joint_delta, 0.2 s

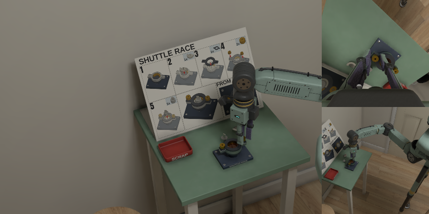R joints 20 91 -79 99 93 -101 -154, 675 251 78, 0 0 -100, -80 60 0, 24. Torso joints 619. Base. Camera -592 478 1304, 77 2 -64, -5 -99 -9

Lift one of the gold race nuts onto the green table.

R502510492500508509725500 B500500500
